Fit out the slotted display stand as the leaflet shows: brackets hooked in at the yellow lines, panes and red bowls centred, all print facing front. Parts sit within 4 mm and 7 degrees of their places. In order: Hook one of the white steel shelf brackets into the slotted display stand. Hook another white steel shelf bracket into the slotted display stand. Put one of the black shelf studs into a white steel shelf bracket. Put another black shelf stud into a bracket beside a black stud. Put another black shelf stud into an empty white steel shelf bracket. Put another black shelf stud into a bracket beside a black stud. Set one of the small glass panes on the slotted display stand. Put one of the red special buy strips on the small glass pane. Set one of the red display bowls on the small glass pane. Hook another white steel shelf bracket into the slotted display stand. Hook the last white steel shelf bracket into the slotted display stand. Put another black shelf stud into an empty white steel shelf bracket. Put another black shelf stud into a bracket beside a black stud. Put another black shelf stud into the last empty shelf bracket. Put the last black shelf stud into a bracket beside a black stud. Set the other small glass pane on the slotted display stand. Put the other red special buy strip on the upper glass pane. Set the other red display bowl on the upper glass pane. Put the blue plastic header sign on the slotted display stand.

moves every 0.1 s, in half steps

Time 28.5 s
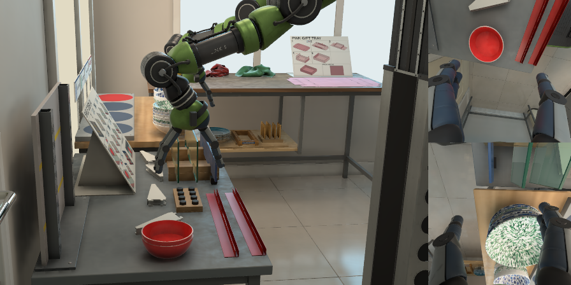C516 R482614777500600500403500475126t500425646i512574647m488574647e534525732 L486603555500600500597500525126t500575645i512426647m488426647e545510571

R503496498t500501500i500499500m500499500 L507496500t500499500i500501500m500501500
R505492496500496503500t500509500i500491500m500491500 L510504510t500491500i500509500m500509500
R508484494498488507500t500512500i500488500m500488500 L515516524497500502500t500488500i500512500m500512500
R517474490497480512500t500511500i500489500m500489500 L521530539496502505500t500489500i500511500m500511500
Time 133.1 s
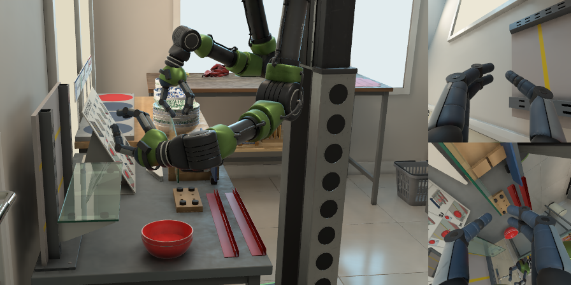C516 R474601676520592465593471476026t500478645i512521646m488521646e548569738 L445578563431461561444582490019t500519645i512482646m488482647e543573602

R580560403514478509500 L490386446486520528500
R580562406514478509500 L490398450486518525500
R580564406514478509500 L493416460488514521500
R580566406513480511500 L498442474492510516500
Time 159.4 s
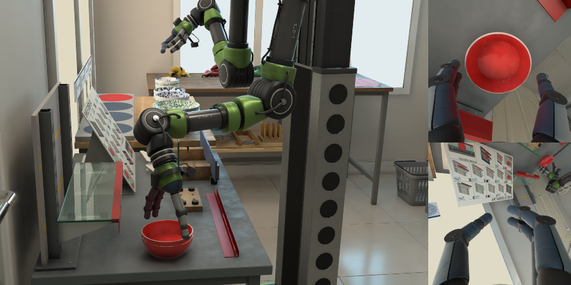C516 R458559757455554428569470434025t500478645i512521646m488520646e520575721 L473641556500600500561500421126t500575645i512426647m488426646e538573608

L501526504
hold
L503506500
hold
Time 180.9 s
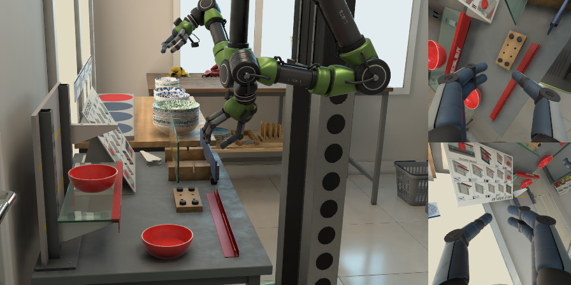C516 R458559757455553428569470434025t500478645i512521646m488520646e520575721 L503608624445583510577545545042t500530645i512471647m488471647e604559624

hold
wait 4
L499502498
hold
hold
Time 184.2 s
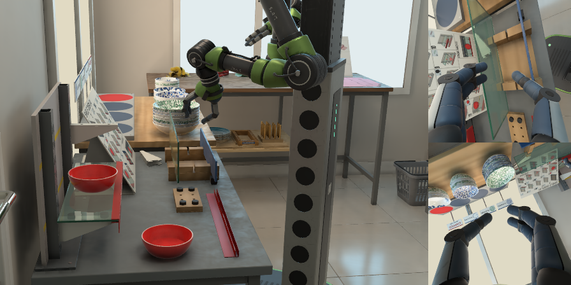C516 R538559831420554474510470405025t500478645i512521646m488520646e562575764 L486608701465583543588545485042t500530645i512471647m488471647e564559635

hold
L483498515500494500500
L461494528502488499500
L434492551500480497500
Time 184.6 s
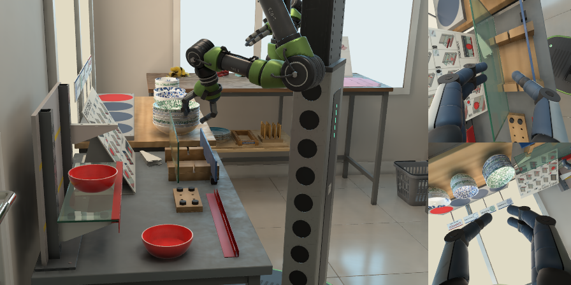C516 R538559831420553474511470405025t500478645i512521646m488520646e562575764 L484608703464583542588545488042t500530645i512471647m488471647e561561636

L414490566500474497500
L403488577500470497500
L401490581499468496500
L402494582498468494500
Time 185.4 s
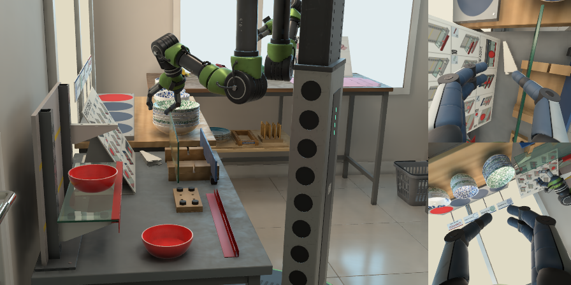C516 R538559831420554474510470405025t500478645i512521646m488520646e562575764 L453608728458587525591539516042t500530645i512471647m488471647e522575660

L419556579478476477500
L433560574474480475500
L447562566473484473500
L466564555471486471500
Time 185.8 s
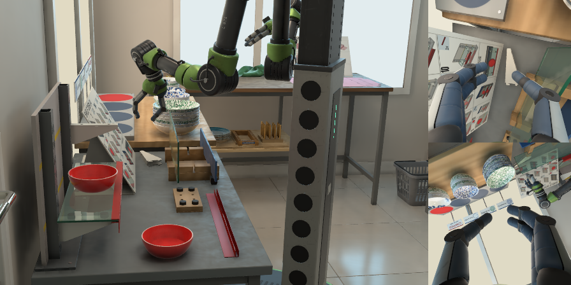C516 R537559832420554474510469405025t500478645i512521646m488520646e562575764 L438620743471596505593527525042t500530645i512471647m488471647e501571679

L482568543471488471500
L497572527471490471500
L509572508471490471500
L521570485475490473500
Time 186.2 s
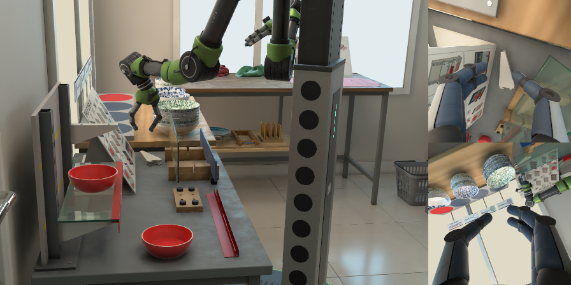C516 R537559832420554474510469405025t500478645i512521646m488520646e562575764 L436633749489598485595515528042t500530645i512471647m488471647e487564693

L529564461479490478500
L529556441485492483500
L524548435492494489500
L516542448495498494500
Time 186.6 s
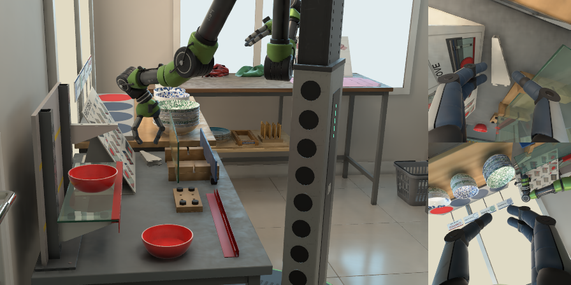C516 R537559832420554474510469405025t500478645i512521646m488520646e562575764 L441643741502597475595507532042t500530645i512471647m488471647e485562694

L509536471498500497500
L503522488499500498500
hold
hold
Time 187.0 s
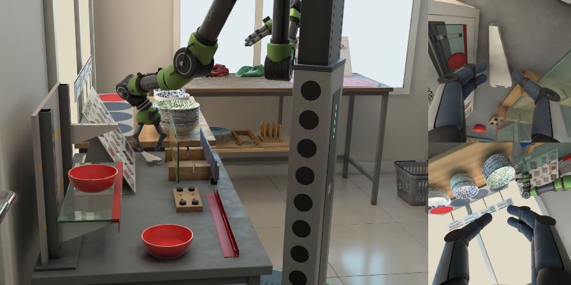C516 R537559832420554474510469405025t500478645i512521646m488520646e562575764 L442648737503596474595505532042t500530645i512471647m488471647e484562693

hold
hold
L502500499
hold
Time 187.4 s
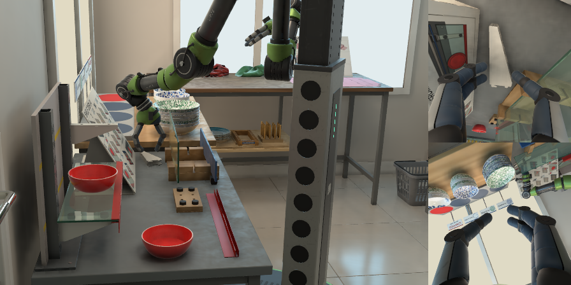C516 R537559832420554474511469405025t500478645i512521646m488520646e562575764 L442648737503596474595506532042t500530645i512471647m488471647e484562693

L499506498
L500518497
L500526497
L503528498
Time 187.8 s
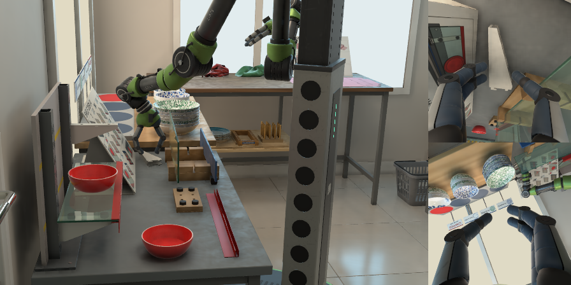C516 R537559832420554474510469405025t500478645i512521646m488520646e562575764 L442651737503596474595505532042t500530645i512471647m488471647e483561694

L506524498
L509520498
L507514500500500500500
hold
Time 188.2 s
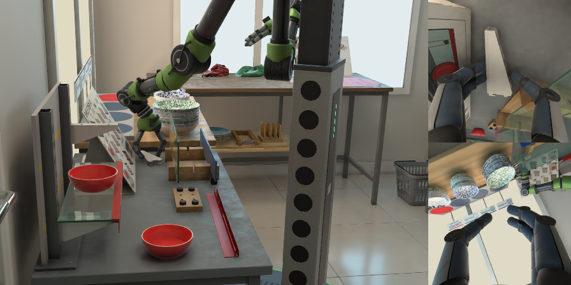C516 R537559832420554474510469405025t500478645i512521646m488520646e562575764 L443655737503596473595506532043t500530645i512470647m488470647e482560696

hold
hold
Lt500495500i500506500m500500501
Lm500499500
Lt500495500i500501500m500500499
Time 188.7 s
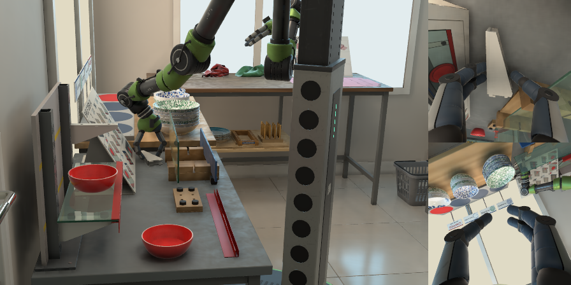C516 R537559832420554474511469405025t500478645i512521646m488520646e562575764 L443655737503596473595506532038t500527645i512473647m488470647e481560696

Lt500495500m500500499
Lt500495500
Lt500495500
Lt500496499i500505499m500503500
Lt500486494i500514496m500512498
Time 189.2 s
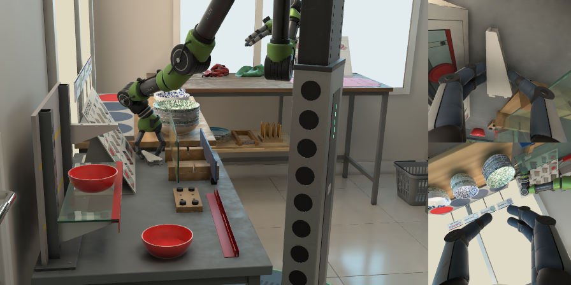C516 R538559832420554474510469405025t500478645i512521646m488520646e562575764 L443655737503596473595506532033t500521646i512472647m488470646e481560696

Lt500477489i500522493m500519495
Lt500478489i500521493m500519494
L502498499t500485494i500516495m500514496
hold
hold
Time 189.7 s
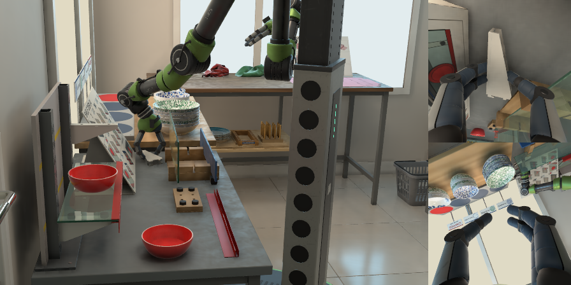C516 R537559832420554474511469405025t500478645i512521646m488520646e562575764 L443655737503596473595506532027t500518644i512475646m488473646e481560696

hold
hold
L502496496
hold
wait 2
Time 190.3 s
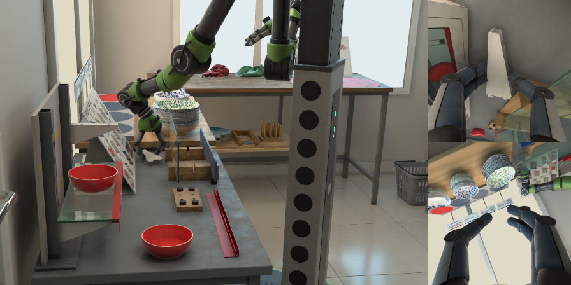C516 R537559832420554474511469405025t500478645i512521646m488520646e562575764 L443655737503596473595505532027t500518644i512475646m488473646e482560696

L502478499
L501460494501500502500
L501450482502500503500
L502454462505498506500
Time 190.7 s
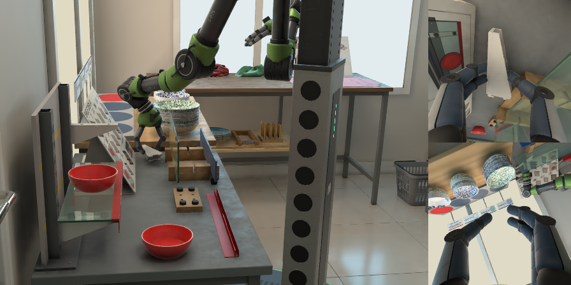C516 R537559832420554474511469405025t500478645i512521646m488520646e562575764 L443649736502597474595506532027t500518644i512475646m488473646e485563692

L498458440509500513500t500484493i500518494m500516495
L494460425514500519500t500481492i500520493m500519494
L490456426518504524500t500478490i500522492m500521493
L488452437520510527500i500521493
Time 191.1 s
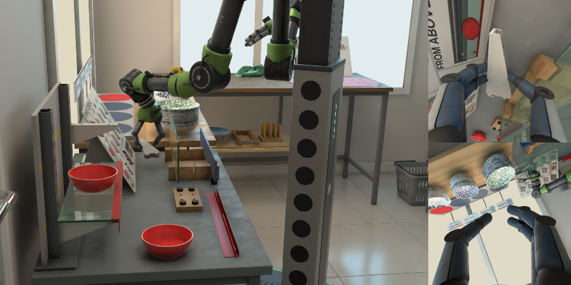C516 R537559831420554474511469405025t500478645i512521646m488520646e562575764 L441642724491598484594514532026t500518644i512476646m488473646e497571679

L488450454521516529500
L493450463521522529500
L493448470519524529500
L494446472519526529500
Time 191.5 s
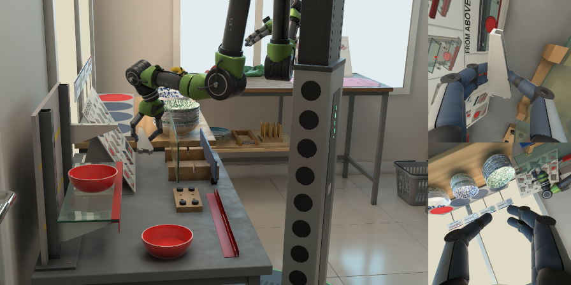C516 R537559832420554474511469405025t500478645i512521646m488520646e562575764 L439633718472596499594527523026t500518644i512476646m488474646e510574669

L494444472519528529500
L494444472519530529500
L493442473517530527500
L493440473517528527500
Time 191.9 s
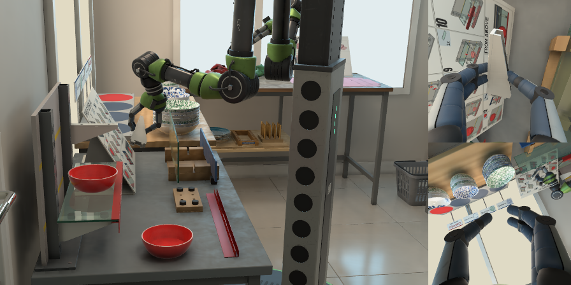C516 R537559831420554474511469405025t500478645i512521646m488520646e562575764 L437623714458589516591541510026t500518644i512476646m488474646e519575662

L493440473517528527500
L493440470517528527500
L494438472516528528500
L494438472517528530500
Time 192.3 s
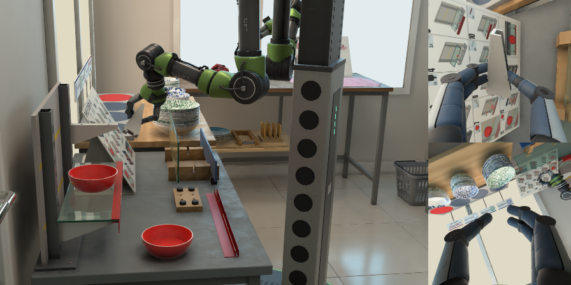C516 R537559831420554474511469405025t500478645i512521646m488520646e562575764 L436612710448579533584555500026t500518644i512476646m488474646e527574659

L494438472517528530500
L493438473517528530500
L494440475516528528500
L495444476515526527500
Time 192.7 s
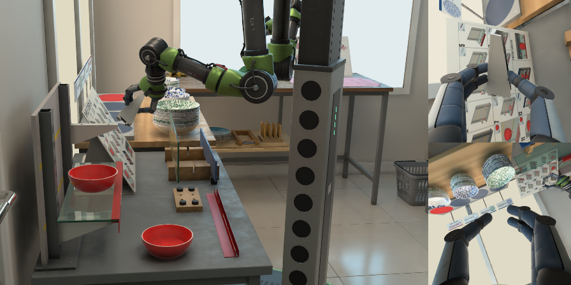C516 R537559831420554474511470405025t500478645i512521646m488520646e562575764 L434601706443565551572569492026t500518644i512476646m488474646e534573658

L496452481514522522500
L498464484510516517500
L500480490
hold
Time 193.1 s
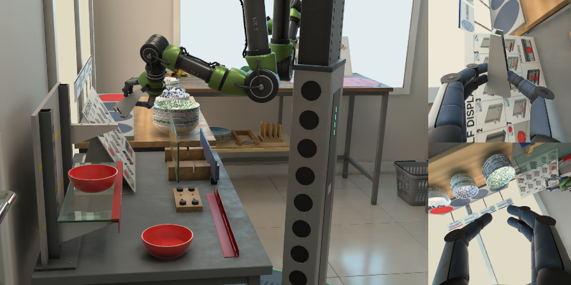C516 R537559831420554474511470405025t500478645i512521646m488520646e562575764 L434595704442556559564576490026t500518644i512476646m488474646e537573660

L500496497
Lt500479491
hold
hold
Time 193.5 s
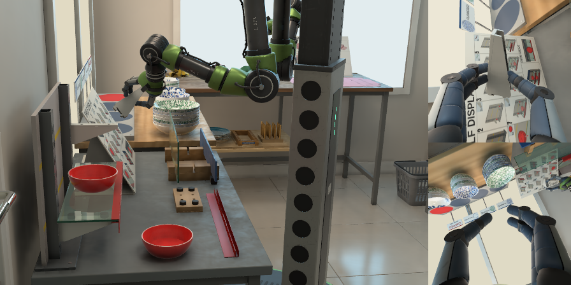C516 R537559831420554474511470405025t500478645i512521646m488520646e562575764 L434595703442556559564576490026t500518644i512477646m488474646e537573660

B496504501
B489510504
B480516508
B473523511
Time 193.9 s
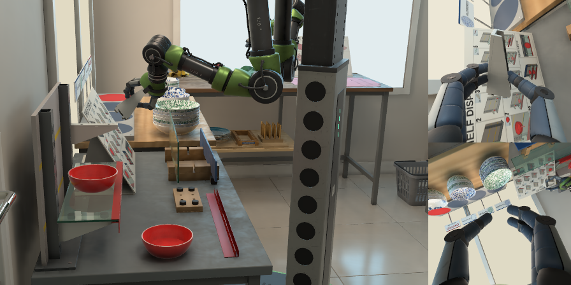C516 R538559825420554472512469406025t500478645i512521646m488520646e564575759 L437595696441557558565576491026t500518644i512477646m488474646e540573654

B466529513
L504498492501502502500 B460534515
B455538517
B451541519
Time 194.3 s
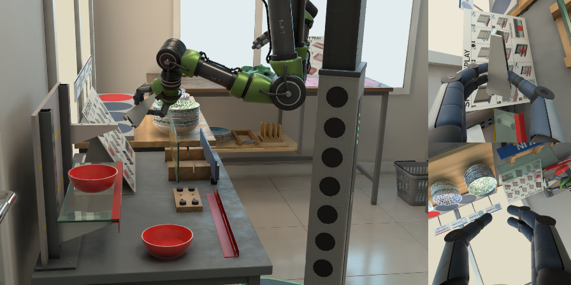C516 R544559802422554469516469406025t500478645i512521646m488520646e571575739 L449595668439556556564576494026t500518644i512477646m488474646e553573634

L500498500 B449542520
B448543520
B448544520
B449543520
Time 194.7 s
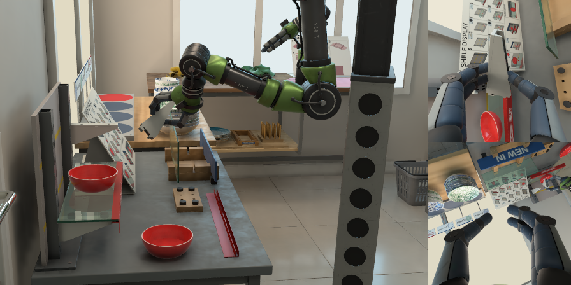C516 R552559776424554464522470407025t500478645i512521646m488520646e583575715 L465595636436556552565576498026t500518644i512477646m488474646e570573608

B451540519
B456537517
Lm500521492 B461533515
B467527513
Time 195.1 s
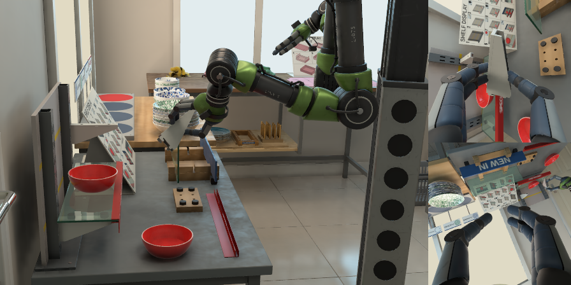C516 R559558755425554461526470408025t500478645i512521646m488520646e594575694 L478595612433556549564576501026t500518644i512477646m488474646e587573587

B474521510
B482515507
B490509504
hold
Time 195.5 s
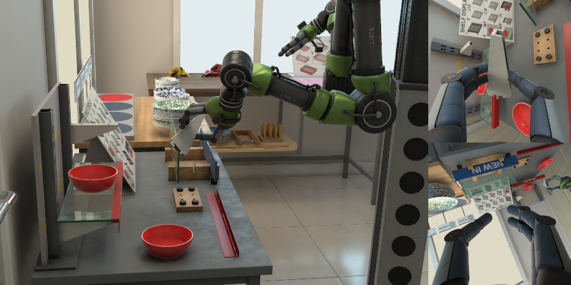C516 R564558746426553459528470409025t500478645i512521646m488520646e600575685 L486595600432556548564576503026t500519644i512477646m488474645e595573578

hold
hold
hold
hold
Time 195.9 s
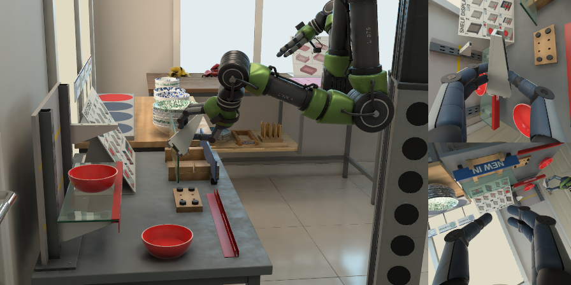C516 R562559747426554459528469409025t500478645i512521646m488520646e600575685 L485595602432556548565576502026t500519644i512477646m488474645e595573578

hold
R503500498 L503502498
R502512499e500514500 L502512499e500514500
R500530500e500530500 L500528500e500530500
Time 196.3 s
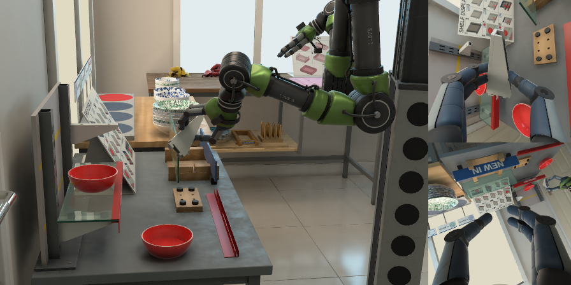C516 R563560746426554459528470409025t500478645i512521646m488520646e600575685 L485596601432556548565576502026t500519644i512477646m488474645e595573578

R500548500e500546497 L500546500e500544500
R502560499e500550493 L502558499e503550500
R502560499e500552493 L502560499e503552500
R503556498e499552496 L503556498e503552500
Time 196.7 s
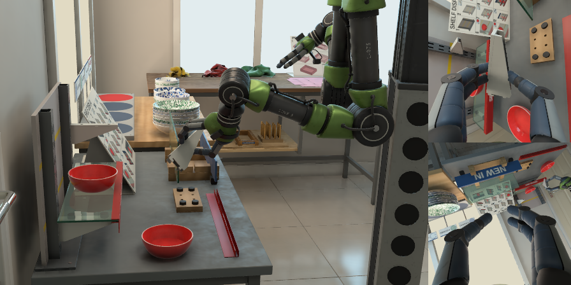C516 R563570747426554459528470409025t500478645i512521646m488520646e600583684 L485607601432556548565576502026t500519644i512477646m488474645e595582578

R502552499e499552498 L502552499e500552500
R502550499e500552500 L502550499e500552500
R502548499e501552502 L502548499e500552500
R502546499e500552503 L502546499e500552500
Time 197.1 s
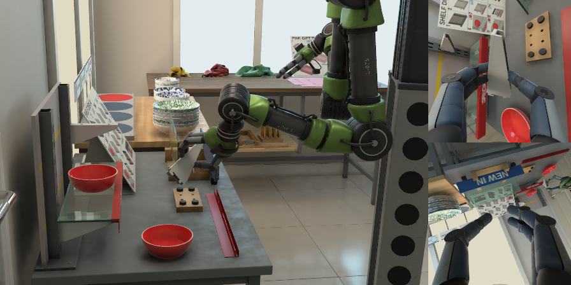C516 R563579746426554459528469409025t500478645i512521646m488520646e600593683 L485616601432556548565576502026t500519644i512477646m488474645e595591578

R502540499e500552507 L502540499e497552500
R502526499e502540509 L502526499e496540501
hold
hold
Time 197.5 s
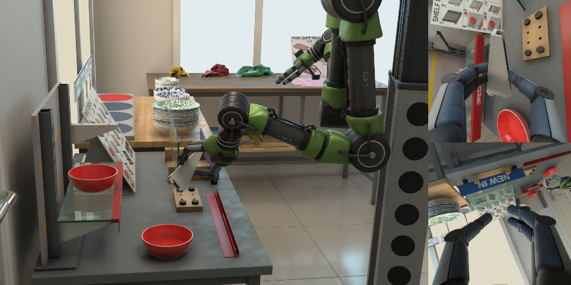C516 R563584747426554459528470409025t500478645i512521646m488520646e600600685 L485620601432556548565576502026t500519644i512477646m488474645e595598578

hold
hold
L499498496
L487494482502504506500
L471488467506510511500
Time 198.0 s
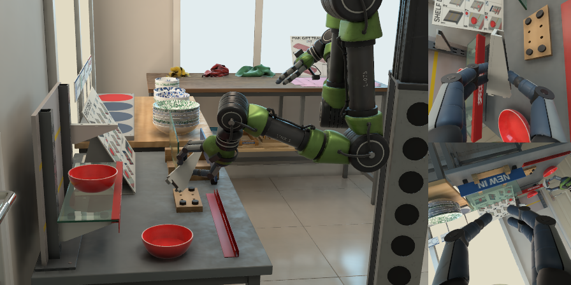C516 R563584747426554459528470409025t500478645i512521646m488520646e600600685 L484620600432554549563577502026t500519644i512477646m488474645e594598578

L451482444510518520500
L435478426513522525500
L426474413514526529500
L422472408515526531500
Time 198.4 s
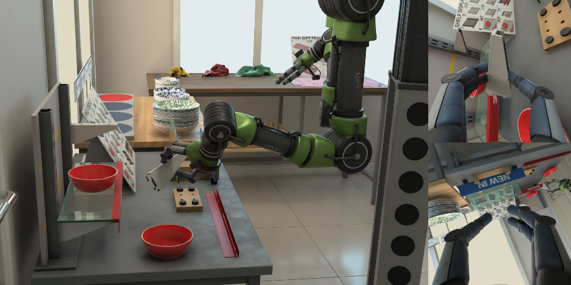C516 R563584747426554459528469409025t500478645i512521646m488520646e600600685 L473615588433540562551586500026t500519644i512477646m488474645e583600579

L424470407515526531500
L424470407515526531500
L427468407514526532500
L427468407514526532500t500480492i500519494m500521492
